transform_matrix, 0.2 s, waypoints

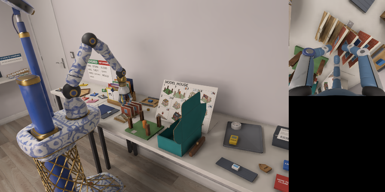R 427 -69 916, -1 0 -100, 100 0 -1, 30, tips 0 -23 146, 20 12 147, -20 11 146. Base. Camera -496 -1165 1548, 67 64 -38, 66 -75 -10
matrix: 0.001 1.000 -0.011 0.427 1.000 -0.001 0.004 -0.069 0.004 -0.011 -1.000 0.916; gripper: 0.030; thumb: 0.000 -0.023 0.146; index: 0.020 0.012 0.147; middle: -0.020 0.011 0.146
base: 0.000 0.000 0.000

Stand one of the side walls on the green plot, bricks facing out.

matrix: -0.007 1.000 -0.009 0.430 1.000 0.007 -0.004 -0.064 -0.004 -0.009 -1.000 0.886; index: 0.020 0.012 0.146
